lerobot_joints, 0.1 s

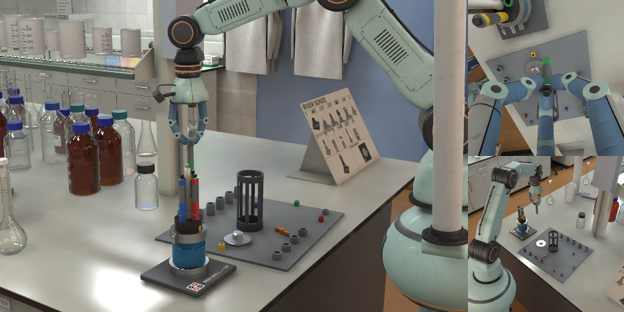R joints -21 31 77 -2 68 64, 532 199 1096, -1 -1 -100, 73 -68 0, 9, tips 0 -12 146, 11 7 146, -11 6 146. Torso joints 313. Base. Camera -303 1311 1446, 52 -81 -27, -84 -54 1
{"j1.pos": -21.0, "j2.pos": 30.8, "j3.pos": 77.3, "j4.pos": -2.2, "j5.pos": 68.1, "j6.pos": 64.5, "grip.pos": 6, "thumb_x.pos": 0.0, "thumb_y.pos": -12.0, "thumb_z.pos": 146.0, "index_x.pos": 11.1, "index_y.pos": 6.6, "index_z.pos": 145.9, "middle_x.pos": -10.9, "middle_y.pos": 5.8, "middle_z.pos": 146.1, "t1.pos": 313.4, "forward.pos": 0.0, "left.pos": 0.0, "turn_left.pos": 0.0}

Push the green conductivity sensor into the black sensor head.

{"j1.pos": -26.1, "j2.pos": 30.3, "j3.pos": 76.0, "j4.pos": -1.9, "j5.pos": 70.3, "j6.pos": 74.4, "grip.pos": 7, "thumb_x.pos": 0.0, "thumb_y.pos": 7.8, "thumb_z.pos": 134.2, "index_x.pos": -12.9, "index_y.pos": -8.3, "index_z.pos": 128.0, "middle_x.pos": 14.1, "middle_y.pos": -8.2, "middle_z.pos": 127.2, "t1.pos": 313.4, "forward.pos": 0.0, "left.pos": -0.1, "turn_left.pos": 0.0}
